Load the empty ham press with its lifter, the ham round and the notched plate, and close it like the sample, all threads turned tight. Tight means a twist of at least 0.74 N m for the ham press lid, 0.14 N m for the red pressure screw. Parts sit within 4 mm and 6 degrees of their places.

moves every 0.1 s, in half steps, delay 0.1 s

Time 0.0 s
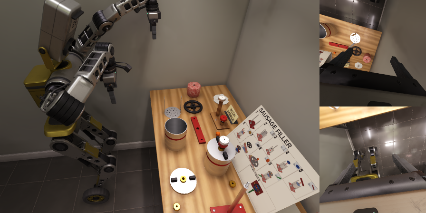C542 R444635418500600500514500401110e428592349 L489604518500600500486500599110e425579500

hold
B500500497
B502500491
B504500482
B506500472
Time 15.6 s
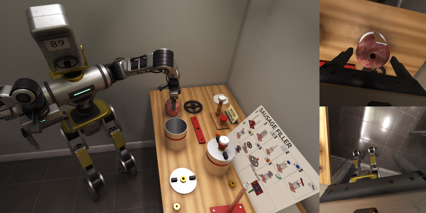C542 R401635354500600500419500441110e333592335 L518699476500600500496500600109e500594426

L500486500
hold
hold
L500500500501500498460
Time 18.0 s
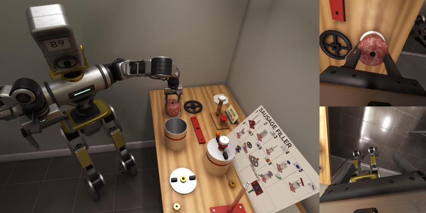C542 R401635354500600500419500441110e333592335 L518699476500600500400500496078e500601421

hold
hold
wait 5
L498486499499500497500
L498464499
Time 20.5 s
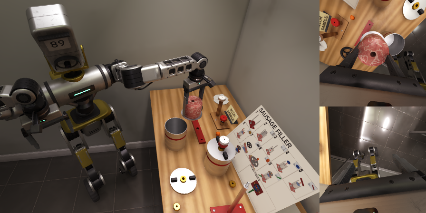C542 R402635354500600500419500441110e333592335 L541653423501600501414501449079e472599400

L510494480498494499500
hold
hold
hold
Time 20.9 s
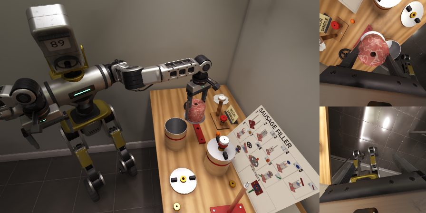C542 R402635354500600500419500441110e333592335 L542653421501600500415500447079e473600400

L500494500
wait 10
Le498484506
L499494502500498500500e495462517
Le493444527
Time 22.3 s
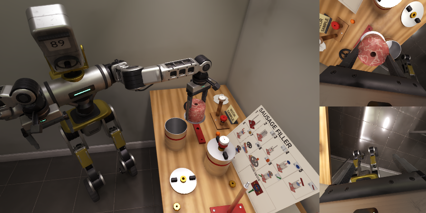C542 R402635354500600500420500441110e333592335 L543653421501600500415500447079e473596401

Le495440535
Le496442537
Le499446540
Le501448546
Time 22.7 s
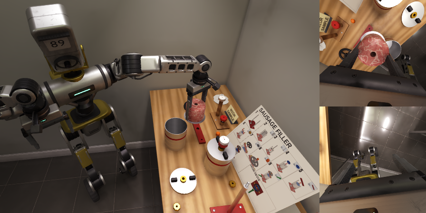C542 R402635354500600500419500441110e333592335 L543653421501600500416501446079e472585408

Le502450548
L493494497e497460540
L478496491e483474517
L457498485e461486495
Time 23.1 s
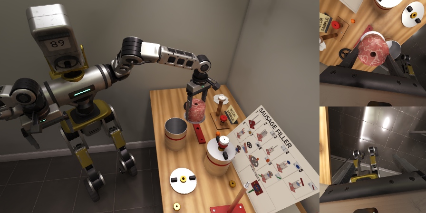C542 R402635354500600500419500441110e333592335 L542653421501600500416501446079e471577416

L432500477e438488482
L415502475e424490480
L412504473e421490483
L425508477499500502500e438486499
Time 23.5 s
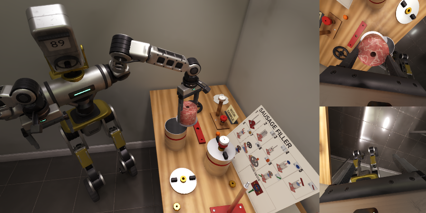C542 R401635354500600500419500441110e333592335 L527655416501600500416501446079e456575412

L452518485e468484511
L474522494e493488512
L490520498e504496506
L498516499e506502500
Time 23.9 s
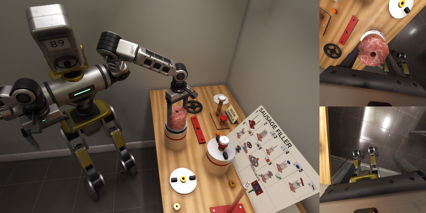C542 R402635354500600500419500441110e333592335 L518659413500600500416500446079e452573413

L500512500e508504497
L500508500e505502498
hold
hold
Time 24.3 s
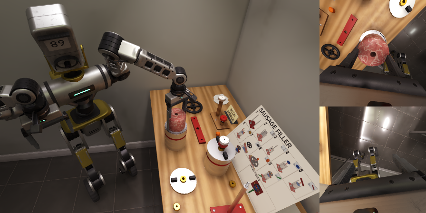C542 R402635354500600500419500441110e333592335 L518663413500600500416500446079e454573413

hold
L500506500
L500520500
L497540501
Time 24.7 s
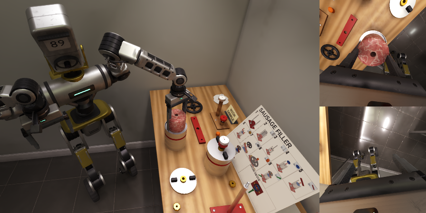C542 R401635354500600500419500441110e333592335 L518665413500600499416500446079e455574412

L499552502e525514493
L499558502e529514492
L500556500e530518490
L498556499e530520490
